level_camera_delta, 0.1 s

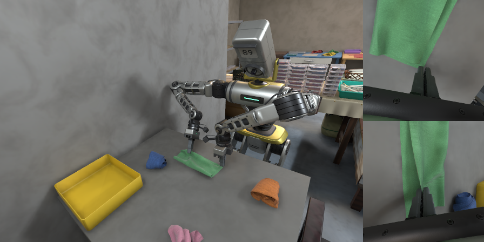R -5 611 812, -24 81 -54, -39 -59 -71, 2. L 156 613 696, 0 100 0, 56 0 83, 3. Base. Camera 637, -4 45 89, 100 8 0

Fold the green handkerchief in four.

R499495498500500499503 L502487502497503506504 B500500500
